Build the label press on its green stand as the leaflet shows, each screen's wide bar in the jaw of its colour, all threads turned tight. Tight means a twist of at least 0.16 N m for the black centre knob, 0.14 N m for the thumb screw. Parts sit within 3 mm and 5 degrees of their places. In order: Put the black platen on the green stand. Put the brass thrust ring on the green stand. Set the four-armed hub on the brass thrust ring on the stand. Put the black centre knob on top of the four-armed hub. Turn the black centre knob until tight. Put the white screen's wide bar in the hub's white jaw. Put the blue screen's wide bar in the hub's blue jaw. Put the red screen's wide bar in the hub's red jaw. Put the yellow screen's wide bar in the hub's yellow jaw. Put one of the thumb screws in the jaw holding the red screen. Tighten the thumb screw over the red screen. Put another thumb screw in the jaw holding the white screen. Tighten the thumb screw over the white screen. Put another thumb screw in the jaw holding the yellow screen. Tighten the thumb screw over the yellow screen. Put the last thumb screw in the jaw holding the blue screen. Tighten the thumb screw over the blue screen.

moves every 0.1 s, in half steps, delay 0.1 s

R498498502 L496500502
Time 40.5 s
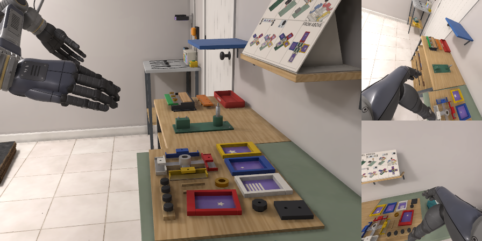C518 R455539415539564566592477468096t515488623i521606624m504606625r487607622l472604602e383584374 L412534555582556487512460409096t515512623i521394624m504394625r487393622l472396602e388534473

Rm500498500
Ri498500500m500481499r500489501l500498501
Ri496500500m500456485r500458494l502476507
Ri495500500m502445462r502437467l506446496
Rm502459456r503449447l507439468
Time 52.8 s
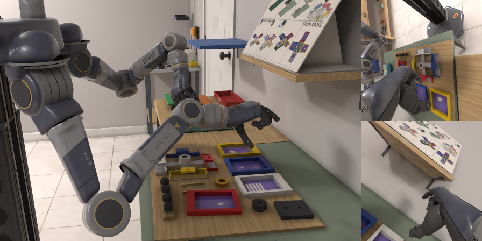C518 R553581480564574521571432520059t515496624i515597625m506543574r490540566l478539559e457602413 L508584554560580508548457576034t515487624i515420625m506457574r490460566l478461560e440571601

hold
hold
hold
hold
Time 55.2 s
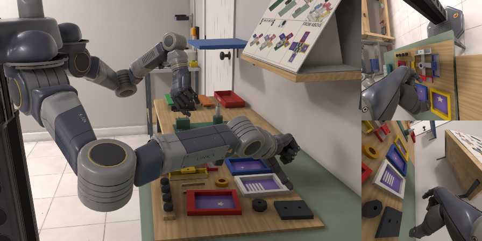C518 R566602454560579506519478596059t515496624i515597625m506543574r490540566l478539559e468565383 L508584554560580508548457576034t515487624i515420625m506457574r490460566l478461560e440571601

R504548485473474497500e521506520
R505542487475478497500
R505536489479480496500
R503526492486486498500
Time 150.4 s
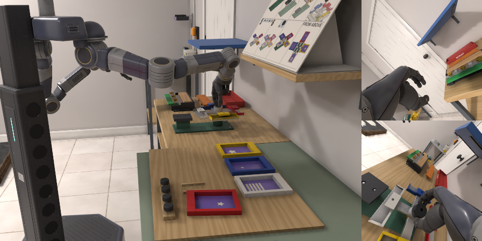C518 R539600628500600501486499599036t515522624i524572626m507573625r490540566l479539560e480554563 L431588738550577540431563465027t515474624i524432625m506432625r490460566l478461560e329611685

Rt500503500
Rt500504500
Rt500505500
Rt500503499i499498499m500498499
Rt500507498i499495499m500495499r500501498l500500498
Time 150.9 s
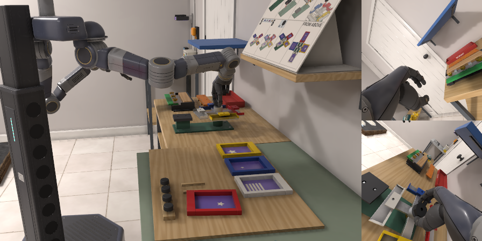C518 R539600628500600500486500599033t515525624i524573625m506573625r490540565l478539559e480554563 L431588738550577540430563465027t515474624i524432625m506432625r490460566l478461560e329611685

Rt501511497i499493499m500493498r500500497l501500497
Rr500500497
Rr500500497l501501497
Rr500500497
Rt501511498r500500497l501500498
Rt501512497r500500497l500500498
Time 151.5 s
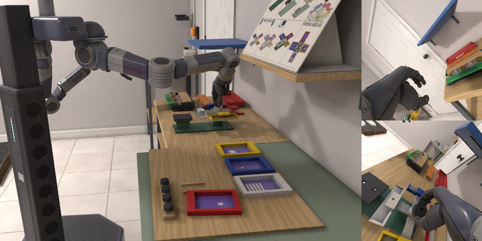C518 R539600628500600501486500599032t515525624i524572625m506573625r490540561l479540555e480554563 L431588738550577540430563465027t515474624i524432625m506432625r490460566l478461560e329611685

R498498498500516500500l500500498
R498498498500556500500r500501497l500500498e474506451
R496498498500588500500l500501498
R496496500500592500500e464488440
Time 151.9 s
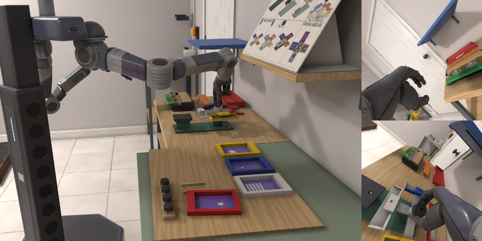C518 R539600628500600500513500599031t515526624i524573625m506572625r490541558l479540553e475555554 L431588738550577540430563465027t515474624i524432625m506432625r490460566l478461560e329612685

R496498500502586500500
R498498502502582500500i499493499r499501499l500501499
R498496502500578500500
R498496500500576500500
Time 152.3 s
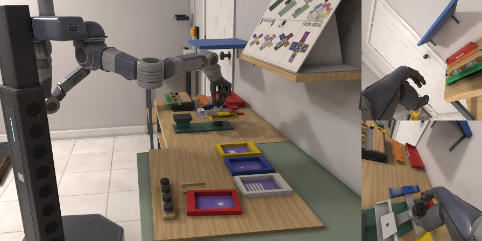C518 R538600628500600500569500572031t514526624i524572625m506572625r490541557l478541551e472549547 L431588738550577540431563465027t515474624i524432625m506432625r490460566l478461560e329611685

R498498500500580500500i499494499r500502499
R500498500500586500500
R500498500500592500500e534488550
R500498500500600500500
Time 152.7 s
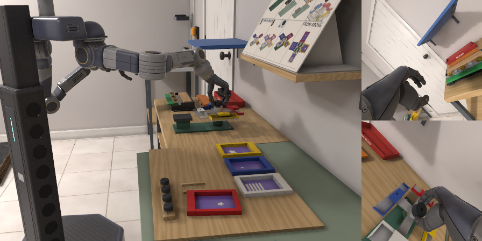C518 R538600628500600500598500520031t514525624i524572625m506572625r490543556l478542551e477545554 L431588738550577540431563465027t515474624i524432625m506432625r490460566l478461560e329611685

R502498500500608500500e548494593
R502498500500612500500
R500496498498602500500t502509498i499497499m500498499
R500498498498564500500t501503500i500499500m500499500e520500568
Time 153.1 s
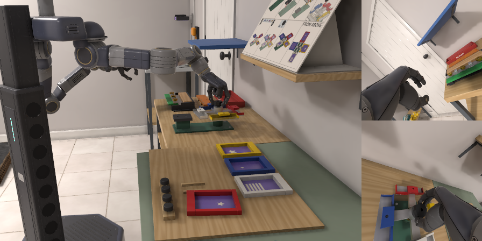C518 R538600629500600501584500445031t513524624i524571625m506571625r490543556l478541551e485546573 L431588738550577540431563465027t515474624i524432625m506432625r490460566l478461560e329612685

Rt501500500i500502500m500501500
R498496496500492500500t502499500i500503500m500503500
R498498496500468500500t502498500i500505500m500504500
R500500496500436502500t501496500i500505500m500505500
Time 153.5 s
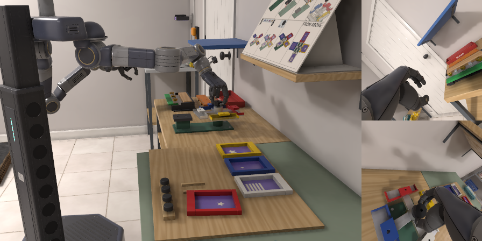C518 R538600628501600500576499436036t514522624i524573625m506573625r490543556l478541551e485544572 L431588738550577540431563465027t515474624i524432625m506432625r490460566l478461560e329612685

R498500498498408502500t501495500r500499502l501498503e470494417
R496498498500396500500t501495500r500498506l501498505
R494498499500396500500t501497500m500501501r500498504l500499504e458502419
R496498498502404500500t500499500r500498506l500499502e462498436
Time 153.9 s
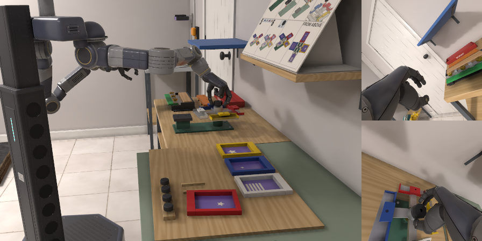C518 R539600628500600499600500497046t515516624i524577625m506577625r490542560l479540554e478544555 L431588738550577540431563465027t515474624i524432625m506432625r490460566l478461560e329612685

R498498500502414500500r500499505l500500502e470498455
R500498500502420500500
R498498500502422500500r500500502
R498498498502424500500r500500501l500500502
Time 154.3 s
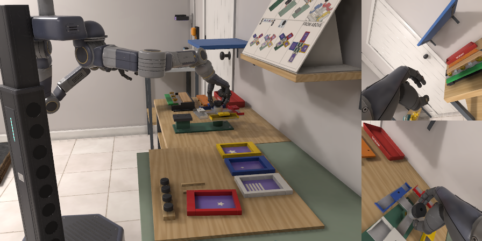C518 R538600628500600499582500557047t515516624i524577625m506578626r490540565l478539557e472546547 L431588738550577540430563465027t515474624i524432625m506432625r490460566l478461560e329611685

R498496498500422500500r500500501
R498498500500420500500
R498498500500416498500t500505500i500495500m500494500l501500501e525524541
R498500500500406498500l501500501
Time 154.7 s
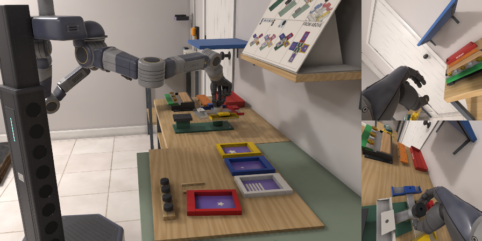C518 R539600628500600500537500593046t515516624i524577625m506577626r490540566l478539559e475553552 L431588738550577540430563465027t515474624i524432625m506432625r490460566l478461560e329611685

R498496500500408500500t500505500i500495500m500494500
R496498500502442500500t500504500i500501500m500494500
R496498498t500504500m500499499
Rt500504500i500502500
